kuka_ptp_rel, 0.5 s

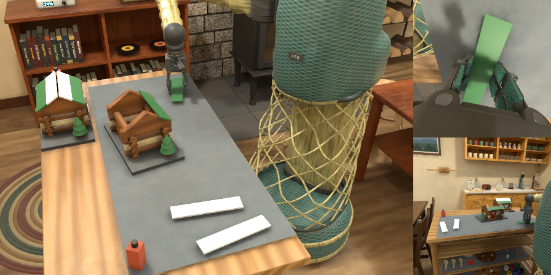R joints 88 93 82 142 82 84 7, 418 -403 32, 0 0 -100, 68 -73 0, 43. Torso joints 599. Base. Camera 1498 678 851, -62 -53 -57, -65 76 -1

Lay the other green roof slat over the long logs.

PTP_REL {A1 3.74, A2 -0.30, A3 2.71, A4 -0.24, A5 5.49, A6 3.92, A7 -0.83}
GRIP(33.4)
